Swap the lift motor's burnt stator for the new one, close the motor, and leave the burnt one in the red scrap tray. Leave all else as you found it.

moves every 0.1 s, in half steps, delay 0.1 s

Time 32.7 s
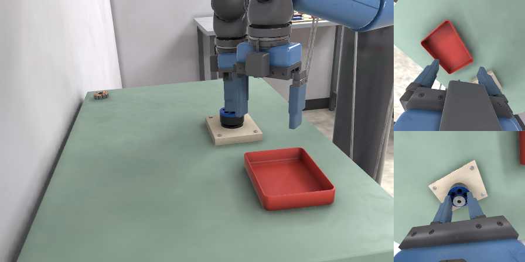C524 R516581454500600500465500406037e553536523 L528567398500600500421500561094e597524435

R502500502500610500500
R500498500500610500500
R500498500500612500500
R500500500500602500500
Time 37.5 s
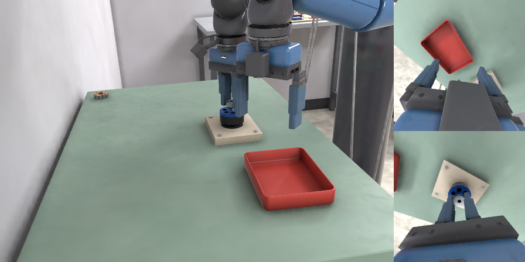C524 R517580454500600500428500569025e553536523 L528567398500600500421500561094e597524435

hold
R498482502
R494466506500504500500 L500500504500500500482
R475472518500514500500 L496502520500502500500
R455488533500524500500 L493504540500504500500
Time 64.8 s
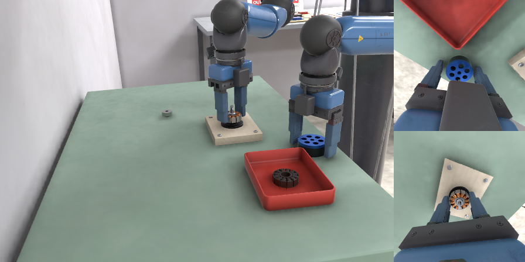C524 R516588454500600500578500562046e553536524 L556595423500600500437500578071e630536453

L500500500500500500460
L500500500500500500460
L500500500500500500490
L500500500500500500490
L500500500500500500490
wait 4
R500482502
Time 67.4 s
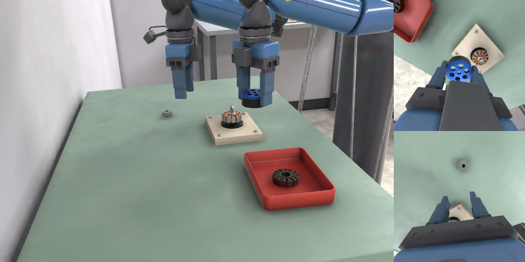C524 R485579476500600500520500598049e549536520 L525574448500600500437500578057e601528454

R455516535502468500500 L460508531
R466528525502478500500 L477520518
R479540514500486502500 L489528509
R491538507500492502500 L496528502
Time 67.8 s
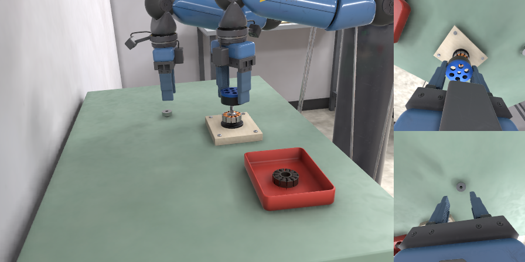C524 R476584483501600500500500600049e546536519 L517578454500600500437500578057e596526456

R500526504 L500524500
R502512500 L502520500
R500504500 L502514500
R500500500 L500512500
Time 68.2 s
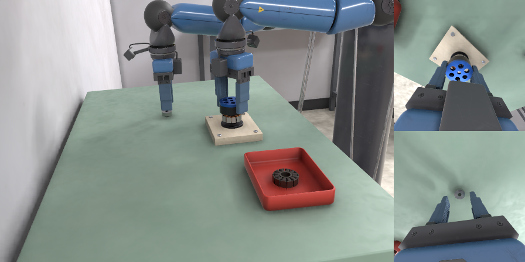C524 R475589483500600500497500600049e546536519 L516583454500600500437500578057e596526456

L500510500
L500506500
hold
hold
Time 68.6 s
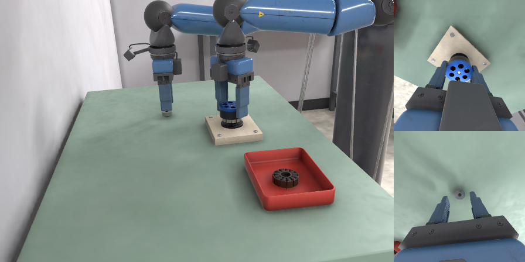C524 R475589484500600500497500600049e546536519 L516585454500600500437500578057e596526456

hold
R498510502 L500504500
R496520502500500500488 L500510500
R496522502 L500512500
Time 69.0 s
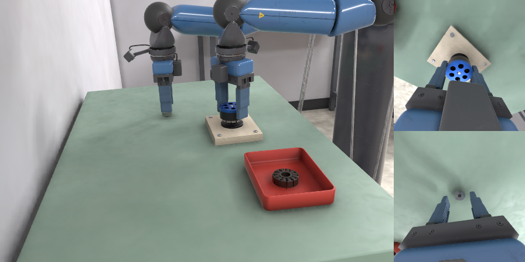C524 R475592484500600500497500600049e546536519 L516586454500600500437500578057e596526456

R496520502 L500510500
R498516500 L500506500
R500512500 L502504500
L502502500
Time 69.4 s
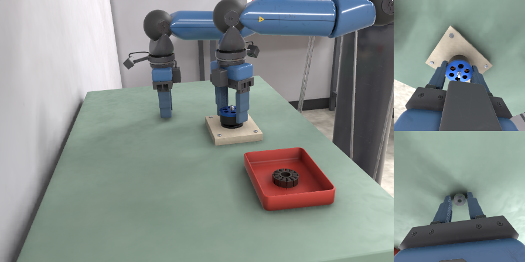C524 R474595484500600500497500600037e546536519 L516588454500600500437500578057e596526456

hold
R500500500500500500463 L500502500500500500519
hold
hold
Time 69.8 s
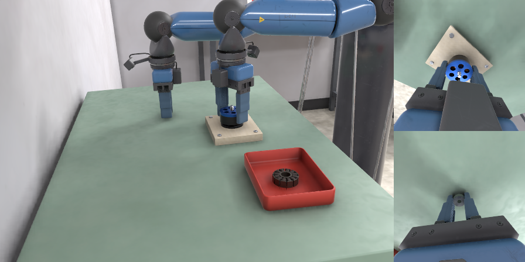C524 R474596484500600500497500600025e546536519 L516588454500600500437500578057e596526456

hold
hold
hold
hold
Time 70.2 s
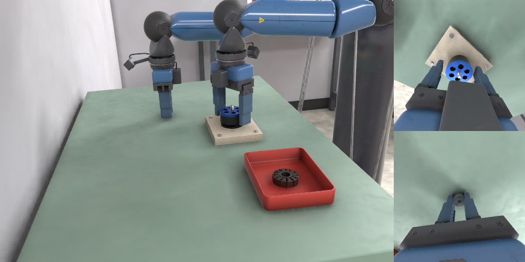C524 R474596484500600500497500600025e546536519 L516588454500600500437500578076e596526456

hold
L500482500
R500496500 L500466500
R500480500 L500454500
R502462500 L504450498500500500518
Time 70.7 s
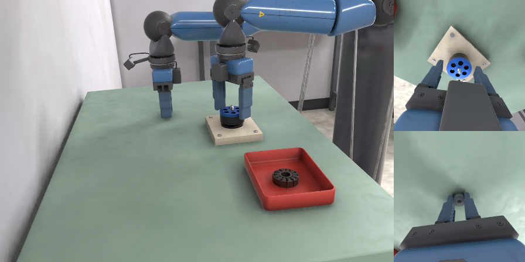C524 R474594484500600500497500600025e546536519 L516582454500600500437500578076e597526456

R508440495500496500500 L513452489
R517426487500490500500 L528460476
R538442473500480500500 L547478457
R559468458500470498500 L565496443
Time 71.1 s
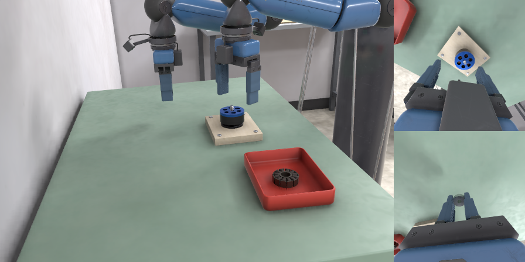C524 R477582482499600500492500600025e546536519 L520574450499600500437499578093e599527455

R568482451500464498500 L573504433
R568486449500462500500 L577504432
R570488451500464500500 L577504432
R568488453500464498500 L573504433
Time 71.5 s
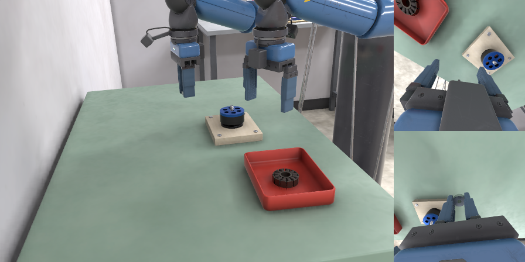C524 R492578471499600501465499594025e551536521 L537574436499600501437499578094e612532452

R568488453498464498500 L569502437
R566488451498464500500 L565502443
R562490453500466500500 L554502450
R557492458500470498500 L543502461
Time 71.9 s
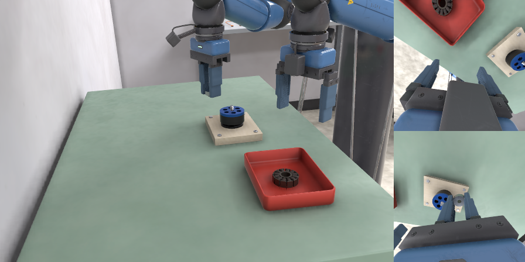C524 R508575460499600500439499579025e553536523 L553575421499600501437499578094e625535451

R545496465498476498500 L530502472
R534502475498480500500 L519502481
R521512486500488500500 L509500493
R508520495
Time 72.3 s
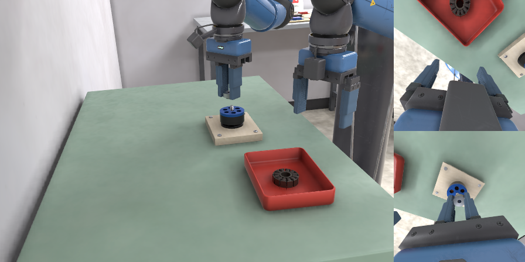C524 R516575454499600500428499569025e553536523 L558575417499600500437499578094e627535451

R502520498500498498500
R500516500 L500500500
R500512500
R500512500
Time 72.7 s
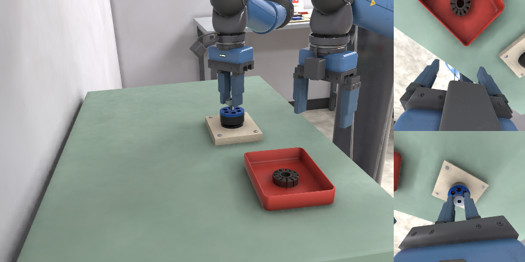C524 R516579454500600500427500568025e553536523 L558575417500600500437500578094e628535451

hold
hold
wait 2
R500502500
R500506500500508502500
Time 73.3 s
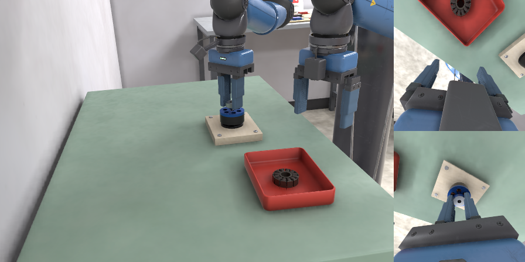C524 R516580454500600500427500568025e553536523 L558575417500600500437500578094e628535451

R500506500500546502500
R500504500500588500500
R500504500500608500500
R500504500500612500500
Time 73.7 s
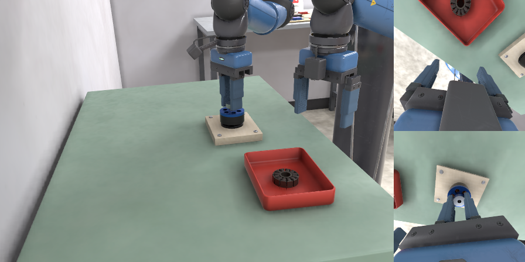C524 R516581454500600500463500593025e553536523 L558575417499600500437500578094e628535451

R500504500500610500500
R500504500500610500500
R500504500500612500500
R500504500500612500500
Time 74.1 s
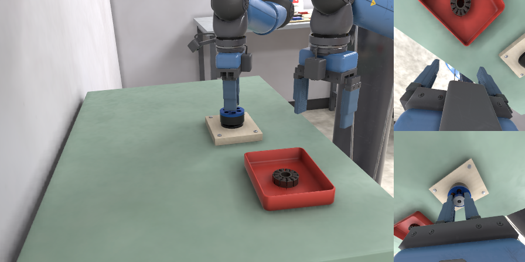C524 R516581454500600500544500590025e553536523 L558575417500600500437500578094e628535451

R500504500500612500500
R500504500500612500500
R500504500500612500500
R500504500500606500500
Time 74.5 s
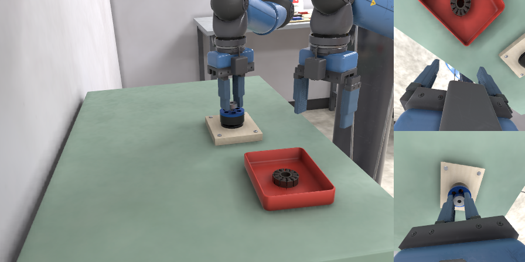C524 R516581454500600500593500537025e553536523 L558575417500600500437500578094e628535451

R500504500500580500500
R500504500500554500500
R500504500500542500500
R500504500500538500500
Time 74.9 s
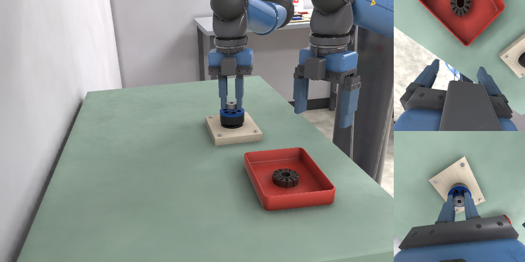C524 R516581454500600500597500477025e553536523 L558575417499600500437500578094e628535451

R500504500500536500500
R500504500500542500500
R500504500500568500500
R500504500500596500500
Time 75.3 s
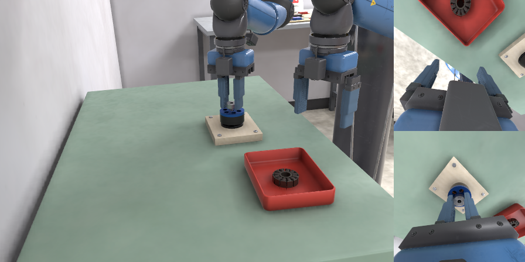C524 R516581454500600500583500444025e553536523 L558575417499600500437500578094e628535451

R500504500500608500500
R500504500500606500500
R500504500500582500500
R500504500500554500500
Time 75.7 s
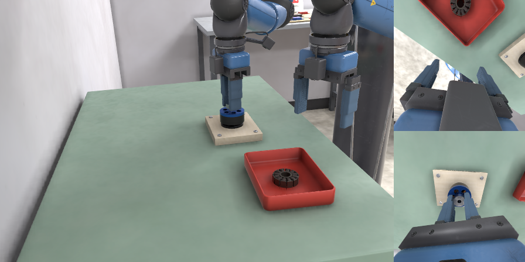C524 R516581454500600500522500403025e553536523 L558575417499600500437500578094e628535451

R500504500500540500500
R500504500500538500500
R500504500500538500500
R500504500500542500500
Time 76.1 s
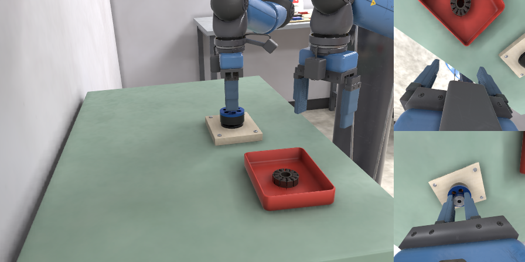C524 R516581454500600500491500400025e553536523 L558575417499600500437500578094e628535451

R500504500500568500500
R500504500500590500500
R500504500500578500500
R500504500500552500500
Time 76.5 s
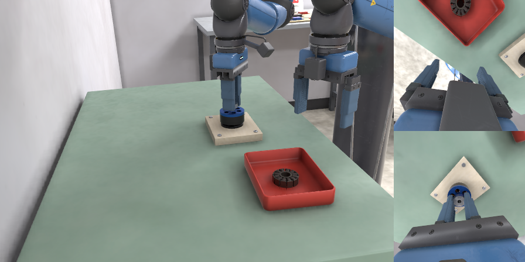C524 R516581454500600500443500418025e553536523 L558575417499600500437500578094e628535451

R500504500500540500500
R500504500500538500500
R500504500500538500500
R500504500500538500500
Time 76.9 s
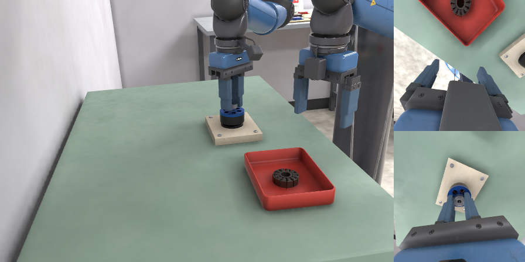C524 R516581454500600500420500439025e553536523 L558575417499600500437500578094e628535451

R500504500500538500500
R500504500500538500500
R500504500500536500500
R500504500500536500500
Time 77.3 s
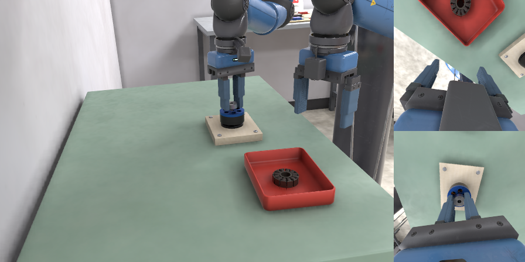C524 R516581454500600500407500464025e553536523 L558575417499600500437500578094e628535451

R500504500500538500500
R500504500500536500512
R500504500500522500500
hold
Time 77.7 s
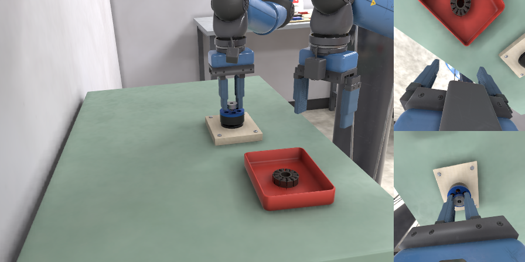C524 R516581454500600500401500489025e553536523 L558575417499600500437500578094e628535451

hold
hold
hold
R500498500500454500500
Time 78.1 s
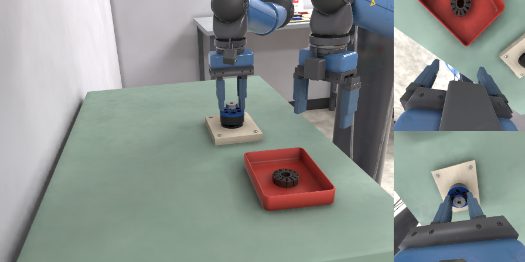C524 R516582454500600500400500490037e553536524 L558575417500600500437500578094e628535451

R500498500500408500500
R500500500500392500500
R500500500500390500500
R500500500500388500500
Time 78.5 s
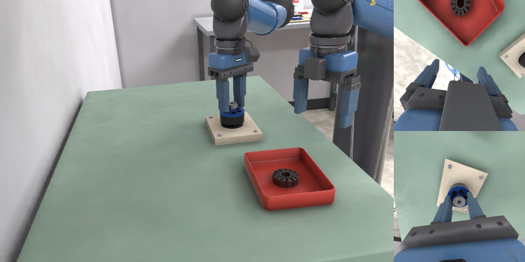C524 R516582454500600500435500424037e553536524 L558575417500600500437500578094e628535451

R500498500500390500500
R500498500500390500500
R500500500500390500500
R500500500500390500500
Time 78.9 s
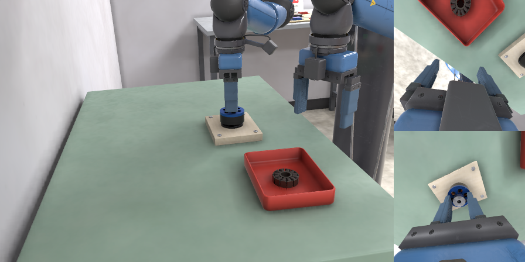C524 R516581454500600500512500401037e553536523 L558575417500600500437500578094e628535451

R500500500500390500500
R500498500500390500500
R500498500500390500500
R500500500500390500500
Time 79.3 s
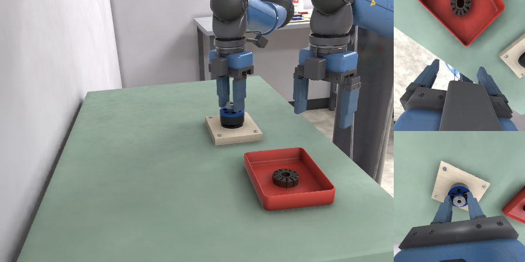C524 R516581454501600500582499443037e553536523 L558575417500600500437500578094e628535451

R500500500500390500500
R500500500500390502500
R500500500500390502500
R500498500500390500500
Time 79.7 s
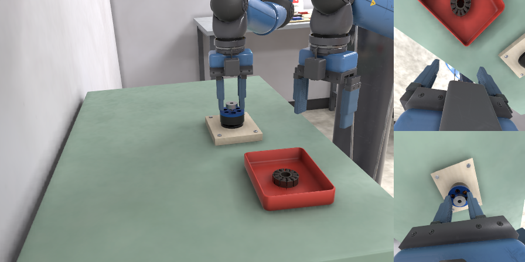C524 R516581454500600500598500522037e553536523 L558575417500600500437500578094e628535451

R500498500500390500500
R500500500500390500500
R500500500500390500500
R500498500500390500500
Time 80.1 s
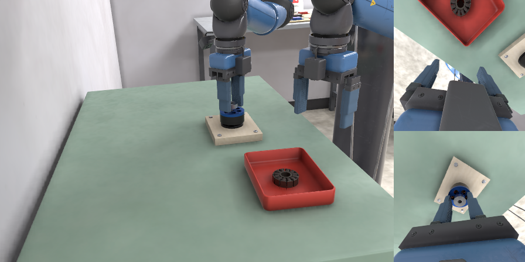C524 R516581454500600500549500587037e553536523 L558575417500600500437500578094e628535451

R500498500500390502500
R502500500500390502500
R502500500500390500500
R500500500500388500500
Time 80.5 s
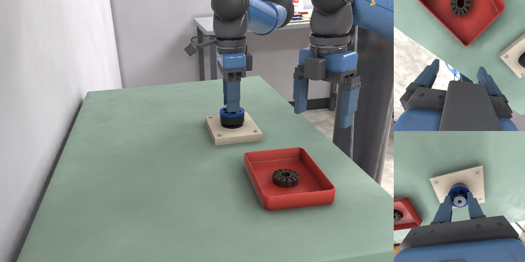C524 R516581454500600500469500595037e553536523 L558575417500600500437500578094e628535451

R500498500500396500500
R500500500500436500500
R500500500500478500500
hold
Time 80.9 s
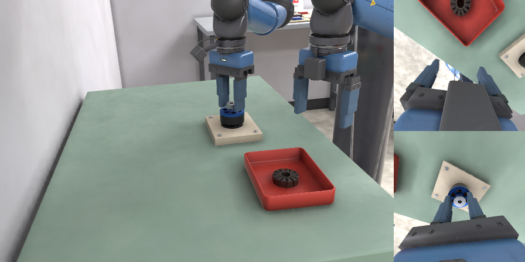C524 R516581454500600500427500568037e553536523 L558575417500600500437500578094e628535451

R500498500500500500463
hold
hold
hold
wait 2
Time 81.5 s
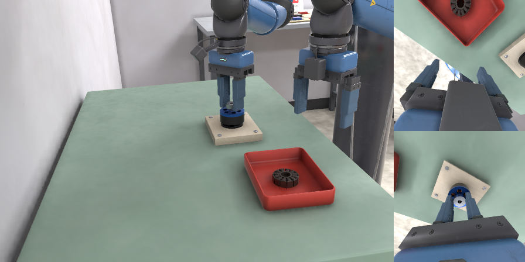C524 R516581454500600500427500568026e553536523 L558575417500600500437500578094e628535451

hold
hold
R500500500500548500500
R500500500500594500500
R500500500500608500500
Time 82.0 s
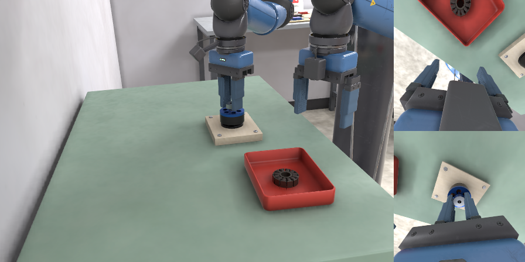C524 R516581454500600500446500584025e553536523 L558575417500600500437500578094e628535451

R502500500500610500500
R502500500500610500500
R502500498500610500500
R502500498500610500500
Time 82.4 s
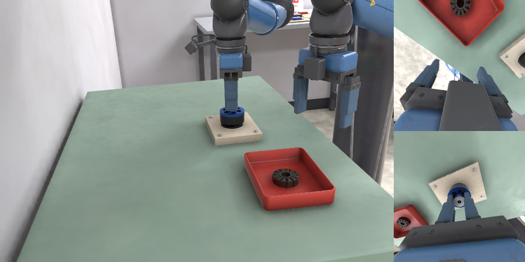C524 R516581454500600500515500599025e553536523 L558575417500600500437500578094e628535451

R502500498500610500500
R500500498500610500500
R500500498500610500500
R500500498500612500500
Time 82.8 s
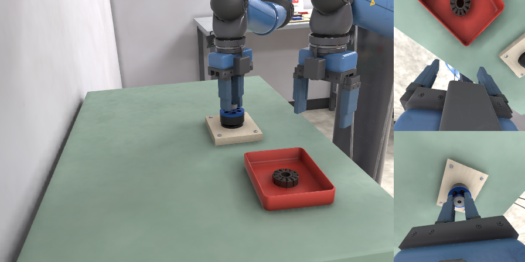C524 R516581454500600501589500546025e553536523 L558575417500600500437500578094e628535452

R500500498500610500500
R500500498500610500500
R500500496500610500500
R500500496500610500500
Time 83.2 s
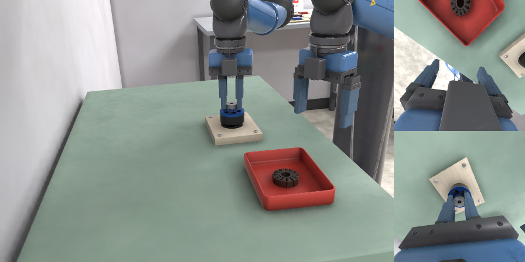C524 R516581454501600500594500465025e553536523 L558575417500600500437500578094e628535451

R498500498500612500500
R498500498500612500500
R498500498500610502500
R498500498500610502500
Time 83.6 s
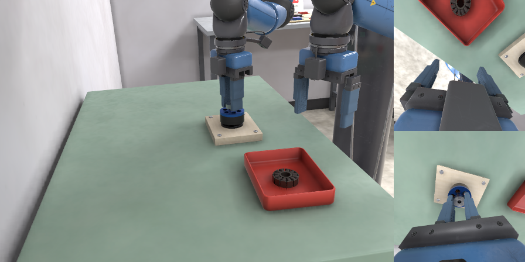C524 R517581454501600500537500407025e553536523 L558575417499600500437500578094e628535451

R498500498500610500500
R498500498500610500500
R498500498500610500500
R498500500500612500500
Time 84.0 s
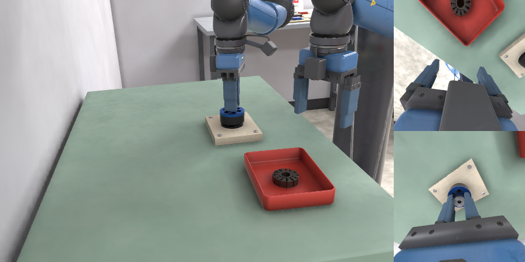C524 R517581454500600500456500410025e553536523 L558575417499600500437500578094e628535451

R498500500500610500500
R498500500500610500500
R498500500500604500512
R498500500500564500500
